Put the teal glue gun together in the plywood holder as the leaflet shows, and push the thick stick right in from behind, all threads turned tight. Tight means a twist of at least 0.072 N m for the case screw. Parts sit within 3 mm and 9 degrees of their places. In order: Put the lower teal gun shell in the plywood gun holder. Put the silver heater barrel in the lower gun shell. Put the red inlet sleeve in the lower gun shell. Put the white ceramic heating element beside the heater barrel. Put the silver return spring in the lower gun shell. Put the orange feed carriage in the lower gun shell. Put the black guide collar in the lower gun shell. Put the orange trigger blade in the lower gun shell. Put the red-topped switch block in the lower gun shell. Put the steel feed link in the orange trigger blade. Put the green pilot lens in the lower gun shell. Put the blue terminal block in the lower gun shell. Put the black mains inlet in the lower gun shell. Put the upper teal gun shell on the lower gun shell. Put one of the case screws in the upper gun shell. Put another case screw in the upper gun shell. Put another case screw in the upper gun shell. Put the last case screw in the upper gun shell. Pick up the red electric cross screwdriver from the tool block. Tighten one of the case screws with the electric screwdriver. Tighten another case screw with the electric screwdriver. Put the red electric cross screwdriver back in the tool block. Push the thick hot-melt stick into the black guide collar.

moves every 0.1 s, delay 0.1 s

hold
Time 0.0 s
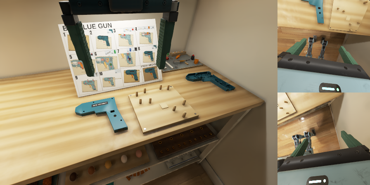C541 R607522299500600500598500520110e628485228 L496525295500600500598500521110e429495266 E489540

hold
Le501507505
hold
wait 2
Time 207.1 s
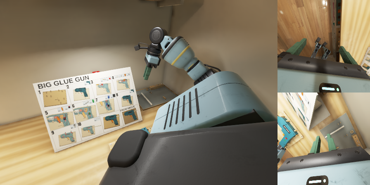C534 R511573401474596499503502600023e575558356 L405555194500600500492500600110e421534127 E430534

R518523554502534500500
R519526552502533500500
R520530550502533500500
R521534549502533500500
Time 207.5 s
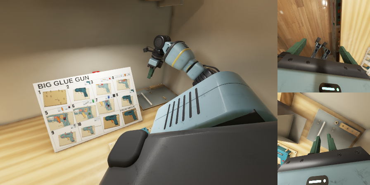C534 R519584424476596512551502586023e573558357 L405555194500600500492500600110e421534127 E430534

R521536546502532500500
R520535542502530500500
R518531537502525499500
R515526531502520499500
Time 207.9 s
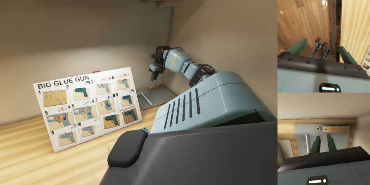C534 R527600442483596521583502556023e567555360 L405555194500600500492500600110e421534127 E430534

R510519521502514499500
R506514512502508499500
R503508505
R501503502501501500500
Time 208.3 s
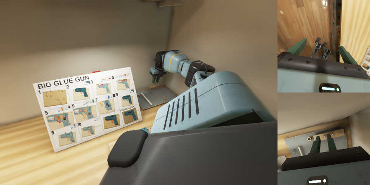C534 R530606448487596525590501543023e564552361 L405555194500600500492500600110e421534127 E430534

hold
hold
R499500500500500500488
R499502500
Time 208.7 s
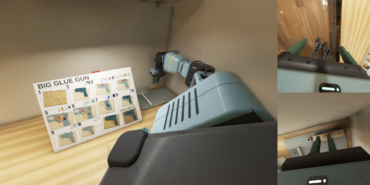C534 R530607448487596525590501543019e564552361 L405555194500600500492500600110e421534127 E430534

R499504500
R499505501501499500500
R499505500
R500506500500500500500
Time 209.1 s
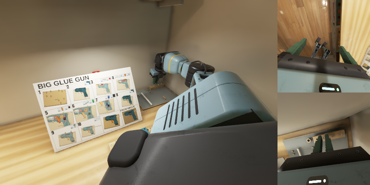C534 R530609448487596526590500543011e564553361 L405555194500600500492500600110e421534127 E430534

R500506500
R500505500
R500505500
R500505500
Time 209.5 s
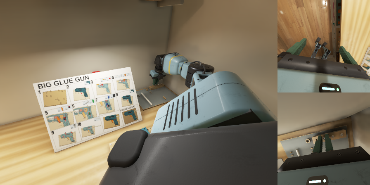C534 R530611448487596526590500543011e563553361 L405555194500600500492500600110e421534127 E430534

R500505500
R500504500
hold
hold
